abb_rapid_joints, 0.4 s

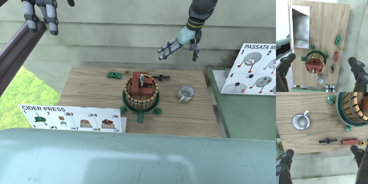R joints 122 29 -122 96 -72 30 63, 543 -184 286, -8 3 -100, 0 100 3, 126, tips 0 -73 145, 23 99 132, 0 71 146, -23 103 129. L joints 163 21 -141 101 -78 59 -38, 461 232 521, -2 10 -99, 100 1 -2, 118, tips 0 69 145, 23 -102 129, 0 -67 147, -23 -103 129. Torso joints 709. Base. Camera 120 1 697, 48 2 -88, 5 -100 0
T_ROB_R: MoveAbsJ [121.9,29.2,-122.2,96.0,-72.0,30.3,62.7], vmax, fine, tool0;
T_ROB_R: g_MoveTo 126.1;
T_ROB_R: Set_thumb [0.0,-73.3,145.2];
T_ROB_R: Set_index [23.0,99.4,132.0];
T_ROB_R: Set_middle [0.0,71.1,146.5];
T_ROB_R: Set_ring [-23.0,102.8,128.9];
T_ROB_L: MoveAbsJ [163.3,20.5,-141.1,101.1,-78.2,59.3,-38.0], vmax, fine, tool0;
T_ROB_L: g_MoveTo 117.8;
T_ROB_L: Set_thumb [0.0,69.0,145.1];
T_ROB_L: Set_index [23.0,-102.2,129.3];
T_ROB_L: Set_middle [0.0,-66.5,147.1];
T_ROB_L: Set_ring [-23.0,-102.8,128.9];
Set_torso [708.7];
Set_base [0.0,0.0,0.0];

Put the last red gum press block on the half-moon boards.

T_ROB_R: MoveAbsJ [121.8,28.9,-122.2,95.9,-72.1,30.4,62.8], vmax, fine, tool0;
T_ROB_R: Set_thumb [0.0,-73.1,145.3];
T_ROB_R: Set_index [23.0,103.8,127.7];
T_ROB_R: Set_middle [0.0,71.2,146.6];
T_ROB_L: MoveAbsJ [163.4,20.7,-141.2,101.1,-78.2,59.2,-38.1], vmax, fine, tool0;
T_ROB_L: g_MoveTo 118.0;
T_ROB_L: Set_thumb [0.0,68.0,144.9];
T_ROB_L: Set_index [23.0,-102.2,129.2];
T_ROB_L: Set_middle [0.0,-66.9,147.0];
Set_base [0.0,68.4,0.0];
